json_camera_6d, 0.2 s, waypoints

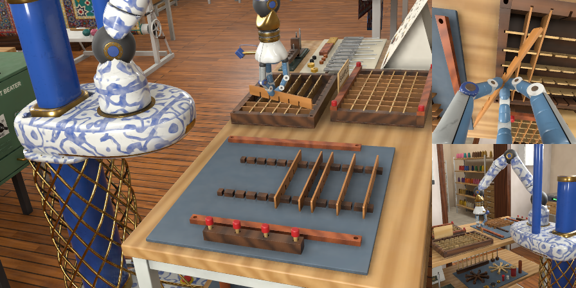R 168 -156 1559, 13 90 43, 72 -38 58, 0, tips 0 -10 146, 6 4 145, -5 4 146. Base. Camera 671, -12 -89 -44
{"arm": {"position": [0.168, -0.156, 1.559], "rotation": [-0.684, -0.231, 0.692, 0.718, -0.381, 0.582], "gripper": 0.000, "thumb": [0.000, -0.010, 0.146], "index": [0.006, 0.004, 0.145], "middle": [-0.005, 0.004, 0.146]}, "base": [0.000, 0.000, 0.000]}

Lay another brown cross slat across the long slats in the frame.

{"arm": {"position": [0.180, -0.188, 1.635], "rotation": [-0.864, -0.110, 0.491, 0.486, -0.437, 0.757], "gripper": 0.005, "thumb": [0.000, 0.006, 0.137], "index": [-0.011, -0.006, 0.133], "middle": [0.013, -0.007, 0.132]}, "base": [0.000, 0.000, -0.001]}
